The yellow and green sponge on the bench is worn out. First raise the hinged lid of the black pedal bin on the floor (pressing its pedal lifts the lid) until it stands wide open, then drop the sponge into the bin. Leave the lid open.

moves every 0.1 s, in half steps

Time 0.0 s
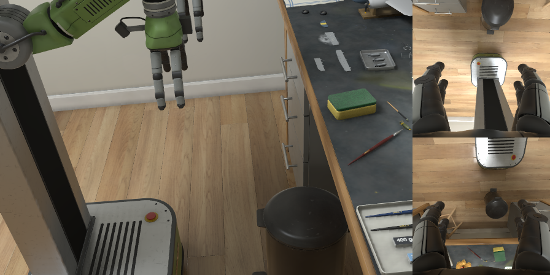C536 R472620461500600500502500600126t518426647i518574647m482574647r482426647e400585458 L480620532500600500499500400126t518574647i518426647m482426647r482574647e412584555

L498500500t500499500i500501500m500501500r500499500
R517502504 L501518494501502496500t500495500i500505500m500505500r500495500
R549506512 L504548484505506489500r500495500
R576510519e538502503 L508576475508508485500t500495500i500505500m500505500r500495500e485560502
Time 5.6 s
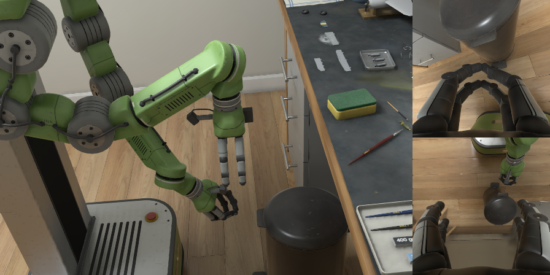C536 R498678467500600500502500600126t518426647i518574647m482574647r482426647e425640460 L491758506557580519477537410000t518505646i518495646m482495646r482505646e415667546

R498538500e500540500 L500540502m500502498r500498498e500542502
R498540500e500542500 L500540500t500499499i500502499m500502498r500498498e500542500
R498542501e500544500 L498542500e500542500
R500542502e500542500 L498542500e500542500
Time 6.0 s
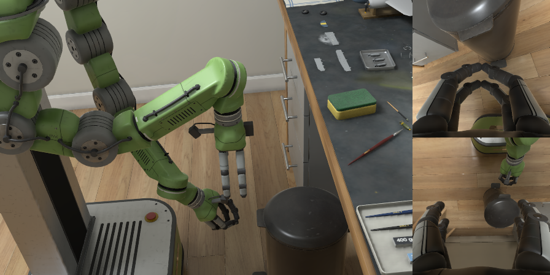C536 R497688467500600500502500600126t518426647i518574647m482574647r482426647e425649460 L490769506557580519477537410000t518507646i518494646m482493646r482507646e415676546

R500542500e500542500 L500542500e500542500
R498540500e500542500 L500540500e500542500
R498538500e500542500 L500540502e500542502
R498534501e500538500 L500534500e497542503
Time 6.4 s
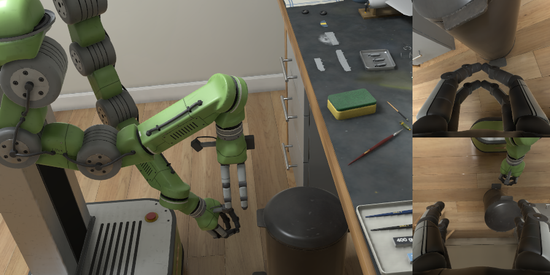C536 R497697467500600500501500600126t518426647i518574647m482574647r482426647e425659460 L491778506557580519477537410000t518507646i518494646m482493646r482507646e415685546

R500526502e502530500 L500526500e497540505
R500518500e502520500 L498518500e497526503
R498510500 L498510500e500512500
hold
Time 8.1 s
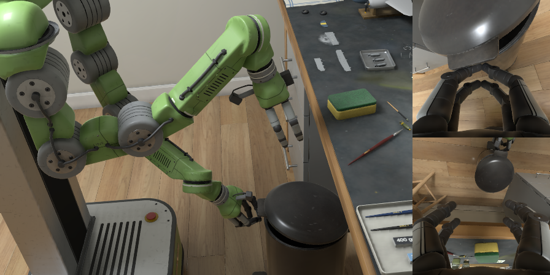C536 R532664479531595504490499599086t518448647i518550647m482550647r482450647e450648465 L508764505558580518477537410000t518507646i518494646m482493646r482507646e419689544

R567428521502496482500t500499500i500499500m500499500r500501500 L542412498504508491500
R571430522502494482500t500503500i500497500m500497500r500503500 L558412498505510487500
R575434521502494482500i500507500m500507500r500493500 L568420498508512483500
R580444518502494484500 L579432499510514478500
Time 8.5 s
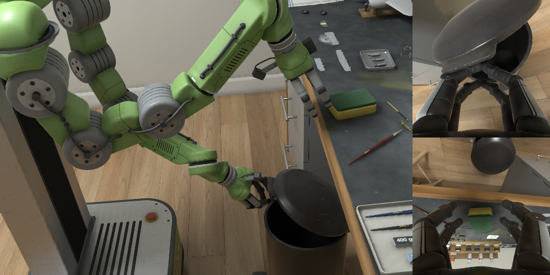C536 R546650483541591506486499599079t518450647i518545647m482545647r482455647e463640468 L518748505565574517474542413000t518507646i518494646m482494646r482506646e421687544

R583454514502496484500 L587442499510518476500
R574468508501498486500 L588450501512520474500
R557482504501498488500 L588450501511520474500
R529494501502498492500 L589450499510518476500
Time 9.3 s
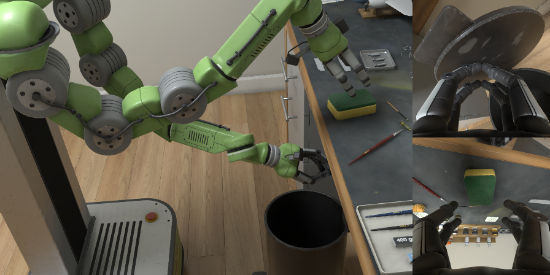C536 R566641485550586509483500599081t518451647i518548647m482548647r482452647e473633469 L561724504589545506472564428000t518507646i518494646m482494646r482506646e439682538

L566484498501504496500
L550492498
L533496498
L516498500t500498499
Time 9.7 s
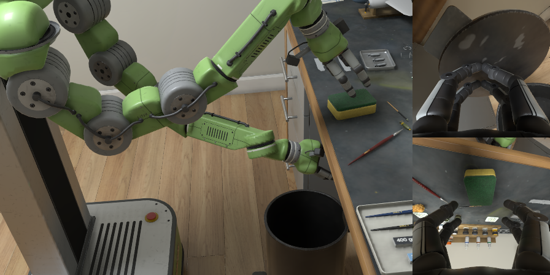C536 R566641485550586509483500599081t518451647i518548647m482548647r482452647e473633469 L573722503590544505472565429000t518507646i518494646m482494646r482506646e450676534

hold
hold
hold
hold
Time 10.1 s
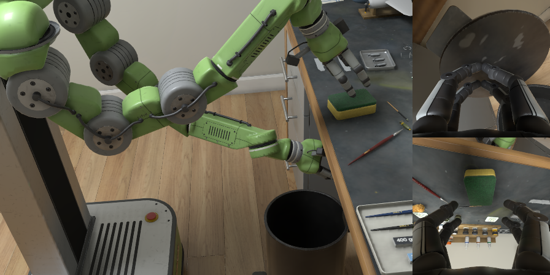C536 R566641485550586509483500599081t518451647i518548647m482548647r482452647e473633469 L574722503590544505472565429000t518507646i518494646m482494646r482506646e451676534

hold
hold
L496496501
hold
L498498500
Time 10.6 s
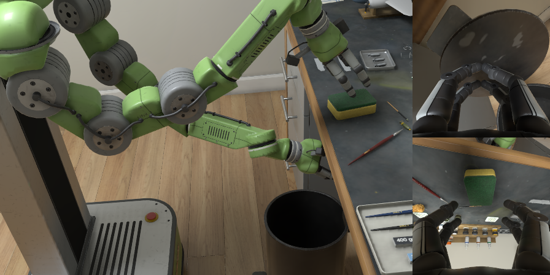C536 R566641485550586509483500599081t518451647i518548647m482548647r482452647e473633469 L573722503590544505472565429000t518507646i518494646m482494646r482506646e450676534

hold
hold
R504524501500500502500 L476498506496494507500
R508550502499500506500 L451502515492488515500
R510560502 L437510532491484520500t500497499i500503498
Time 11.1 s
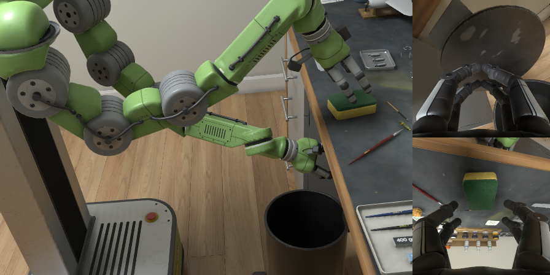C536 R567647485548587508483500599081t518451647i518548647m482548647r482452647e474635469 L568723505587549507472561426000t518507646i518494646m482494646r482506646e447677536

R510558502t500503500i500497500m500497500r500503500 L434518550490482524500m500503498r500497498
R506550501t500509500i500492500m500492500r500509500 L439526565490480524500
R504540501t500512500i500488500m500488500r500512500 L445530575490482522500i500504499
R502520500t500510500i500488500m500488500r500512500 L451534581493484519500t500498499i500504499
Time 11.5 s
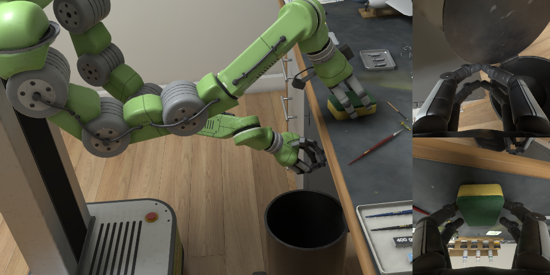C536 R569658485548587508483500599066t518459647i518542647m482542647r482459647e473641469 L555728518576564513472550418000t518506646i518493646m482493646r482507646e438681542

Rt500511500i500488500m500488500r500512500 L459536585494484517500
R498504500t500511500i500488500m500489500r500511500 L466538586494486517500
Rt500502500i500498500m500498500r500502500 L468538587494488517500
Rt500506498i500491498m500491498r500508498 L472538588494488515500
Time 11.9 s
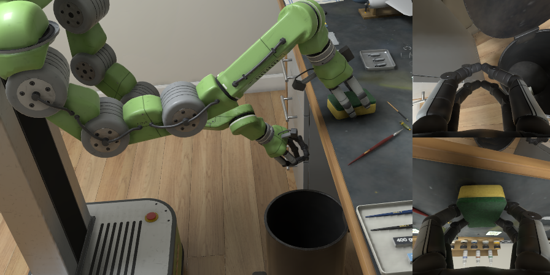C536 R569658486548587509483500599054t518467647i518536647m482534647r482467647e473642469 L546737537565574517475542413000t518507646i518494646m482493645r482507645e432683549

R498502500t500506498i500490498m500491498r500509498 L475536585495490511500
R494480501i500490499 L478532571498492510500
R488456499 L485522552498494508500
R473436500 L491510527499496504500
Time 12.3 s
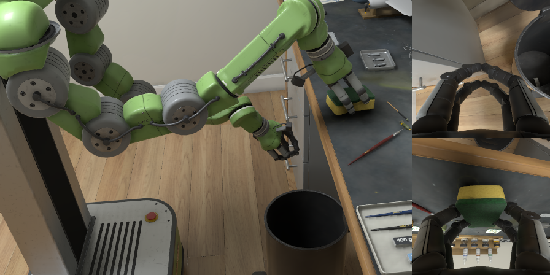C536 R569656486548587508483500599048t518468646i518533646m482531646r482470646e473640469 L543744551559579518477538410000t518507646i518494646m482493645r482507645e430684553

R461434499m500494499
R469458499t500505499i500493499
R487486501m500494499r500506499
L500500500
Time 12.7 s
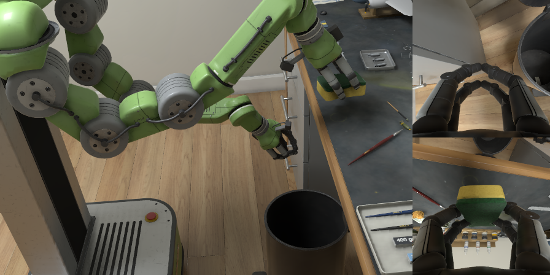C536 R563645486548587508483500599047t518469646i518532646m482530646r482471646e472637469 L542744553558579518477537410000t518507646i518494646m482493645r482507645e430684553

Rm500494499
hold
R484494498m500494499
R449492500
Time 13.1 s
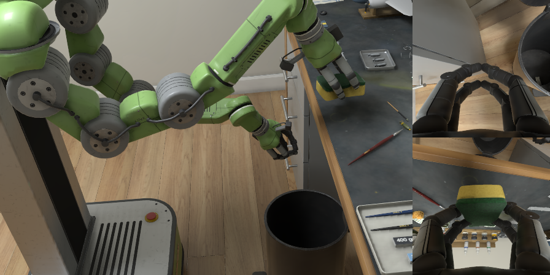C536 R562645486548587508483500599046t518469646i518531646m482529646r482471646e471637469 L542745553558579518477537410000t518507646i518494646m482493645r482507645e430684553

R417494502498498500500t500505500
R398502504498498501500
R395520507498500501500m500494499r500506499
R406546512498500501500t500505499i500493499
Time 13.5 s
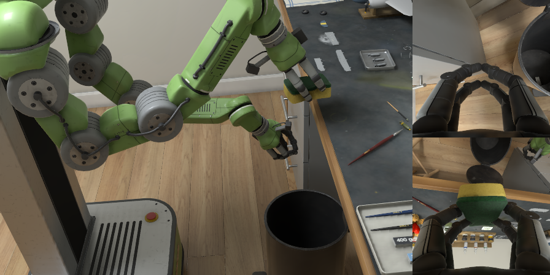C536 R542646487549587508482501598046t518470647i518531646m482529646r482471646e457645469 L542744553558579518477537410000t518507646i518494646m482493645r482507645e430684553

R425570512495500503500m500493499r500507499
R445590515495498503500t500505499
R465604516i500493499e445566497
R484608517498500501500t500505499 Lm500504499r500496499
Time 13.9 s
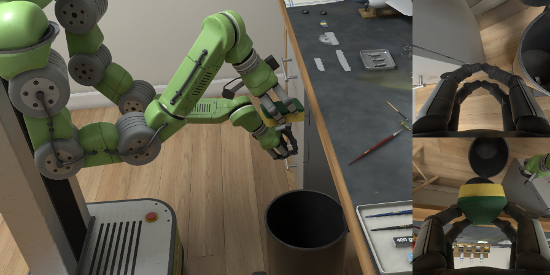C536 R529665490549587506481504598045t518470646i518531646m482528646r482473646e443660469 L542745553558579518477537410000t518507646i518494646m482493645r482507645e430684553

R494608517496500501500
R502608517i500493499
R509610515498498500500
R513606514t500505499
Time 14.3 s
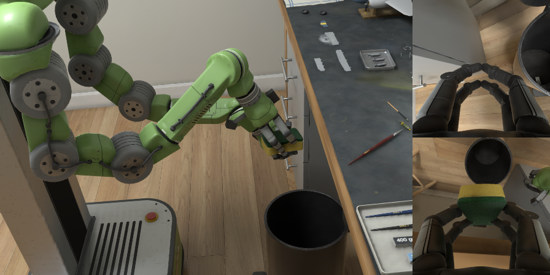C536 R530689494548588504481506598044t518470646i518531646m482528646r482473646e437672469 L542745553558579518477537410000t518507646i518494646m482494646r482506646e430684553

R517606514499500498500i500493499
R519606513499500498500
R521604513499498498500
R522604512499498498500
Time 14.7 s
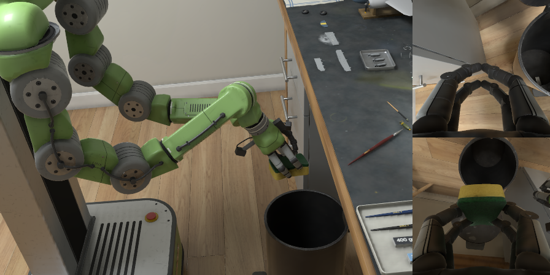C536 R535713497548587503480508598044t518471646i518530646m482528646r482473646e435680469 L542744553558579518477537410000t518507646i518494646m482494646r482506646e430684553

R524606512
R524606512499500498500
R524604510
R522604510499498498500
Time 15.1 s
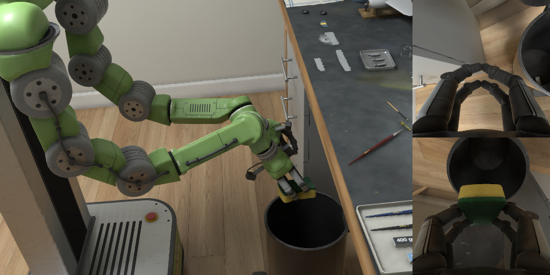C536 R540737499549587501480510598044t518471646i518530646m482528646r482473646e438683470 L542744553558579519477537410000t518507646i518494646m482494646r482506646e430684553

R521604507499498498500
R517604506
R511596505499500498500
R505578503
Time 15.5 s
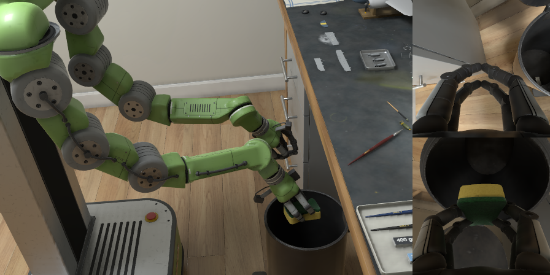C536 R544757501549587501480511597044t518471646i518530646m482528646r482473646e444682473 L542745553558579519477537410000t518507646i518494646m482494646r482506646e430684553

R502554500
R500524500
hold
R498498500
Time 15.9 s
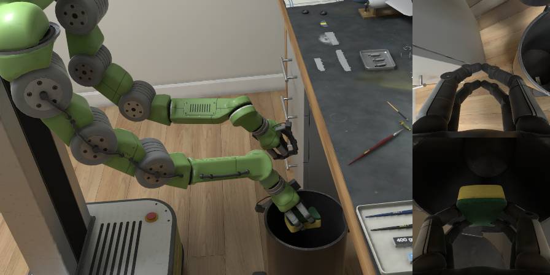C536 R544767501550587500480511597044t518471646i518530646m482528646r482473646e447681474 L542745553558579518477537410000t518507646i518494646m482494646r482506646e430684553

hold
Rt500504499i500494499m500495499r500504499
Rt500494501i500505501m500506501r500493501
R500496498t500480501i500519501m500521501r500478501
Rt500475500i500524500m500527500r500473500
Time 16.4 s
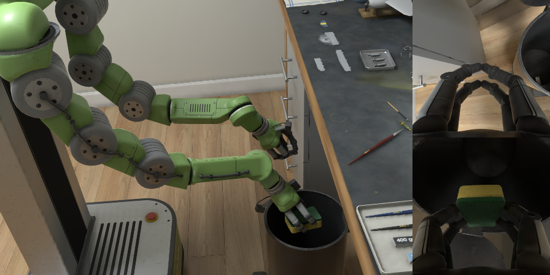C536 R545767501550587500479511597068t518458648i518541648m482540648r482460648e447681474 L542745553558579518477537410000t518507646i518494646m482494646r482506646e430684553

R496490499t500479499i500521499m500523499r500477499
R492472500t500490499i500511499m500512499r500488499 Lr500497499
R485452501 Lm500503499
R471432499
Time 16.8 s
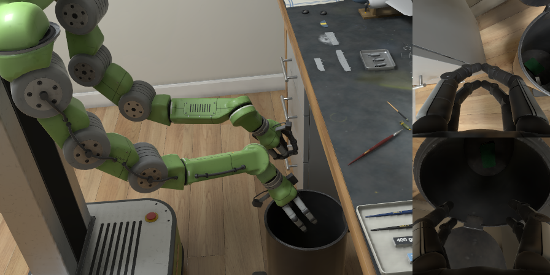C536 R542759501550587500480511597097t518443647i518556647m482557647r482443647e443683473 L542745553558579518477537410000t518507646i518494646m482493646r482507646e430684553

R459422500
R446420501 Lm500503498
R435426503
R428434501
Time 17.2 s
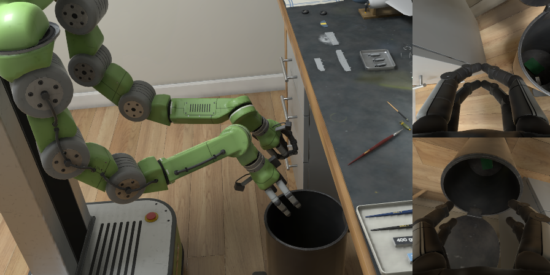C536 R531744501550587501480511597097t518443647i518556647m482557647r482443647e430686469 L542745553558579518477537410000t518507646i518494646m482493646r482507646e430684553

R428442501
R436456501
R452470503 Lm500504499
R475486500
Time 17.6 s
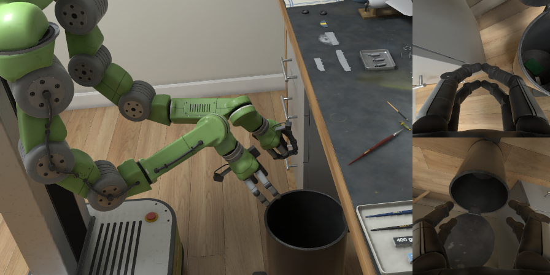C536 R517734502550587501480511597097t518443647i518556647m482557647r482443647e419687465 L542744553558579518477537410000t518507646i518494646m482493646r482507646e430684553

hold
R500498500
hold
Lr500496498
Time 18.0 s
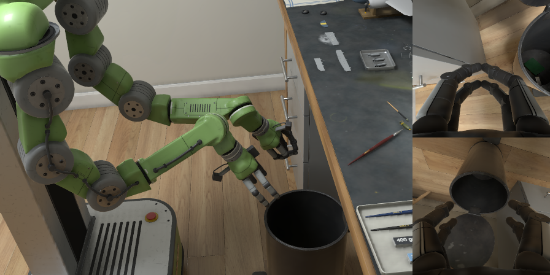C536 R517734501550587500480511597097t518443647i518556647m482557647r482443647e418687464 L542745553558579518477537410000t518507646i518494646m482494646r482507646e430684553

hold
hold
hold
hold
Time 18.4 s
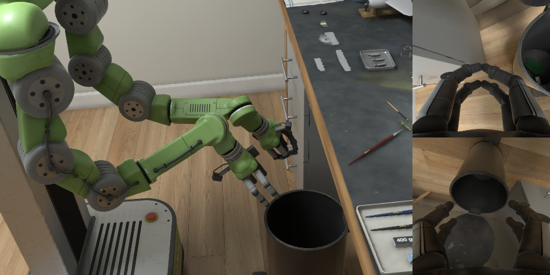C536 R517734501550587500480511597097t518443647i518556647m482557647r482443647e418687464 L542745553558579518477537410000t518507646i518494646m482494646r482506646e430684553

hold
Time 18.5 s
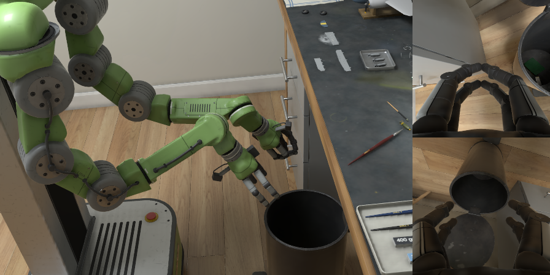C536 R517734501550587500480511597097t518443647i518556647m482557647r482443647e418687464 L542745553558579518477537410000t518507646i518494646m482494646r482506646e430684553

hold
hold
hold
hold
hold
Lr500497499
done
